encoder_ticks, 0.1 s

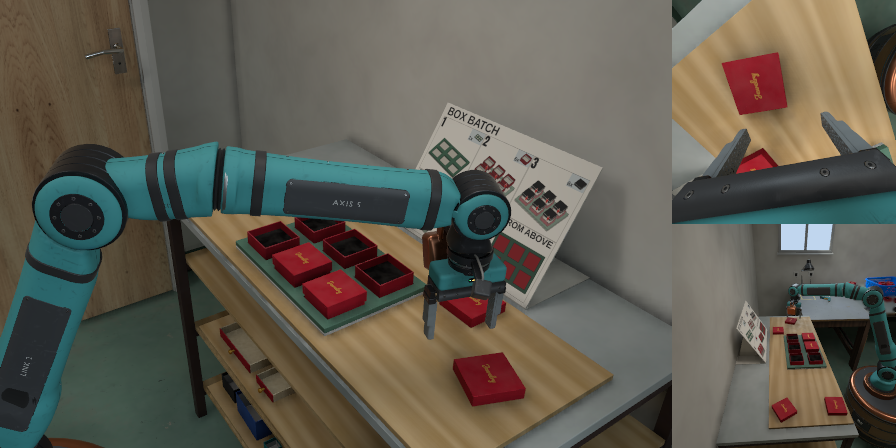R joints 15 20 79 0 82 -101, 828 -211 99, -1 1 -100, -100 9 1, 98. Camera 348 -932 780, 30 81 -50, 94 -34 0
2224,2274,2943,2052,2977,904,98

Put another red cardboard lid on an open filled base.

2257,2318,2889,2051,2982,902,98
